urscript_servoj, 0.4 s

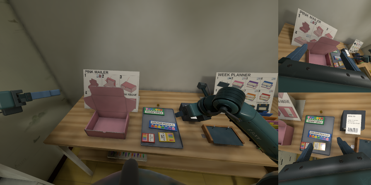R joints 19 51 -13 137 -129 98 35, 408 -253 203, 50 11 -86, 19 -98 -2, 80. L joints 44 109 -50 127 -31 17 -32, 433 319 338, 74 -55 -38, -43 -83 36, 110. Torso joints 430. Base. Head -4 38. Camera 115 -6 571, 79 -6 -61, -7 -100 0
servoj([0.3348, 0.8971, -0.2229, 2.3975, -2.2555, 1.7025, 0.6147]) # right
rq_move(70) # right
servoj([0.7605, 1.9034, -0.8725, 2.2205, -0.5417, 0.2973, -0.5607]) # left
rq_move(0) # left
set_torso([0.430])
set_base([0.000, 0.000, 0.0000])
set_head([-0.0727, 0.6594])

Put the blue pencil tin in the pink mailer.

servoj([0.3459, 0.8125, -0.3699, 2.4189, -2.4482, 1.7016, 0.6955]) # right
set_base([0.000, 0.000, 0.0001])
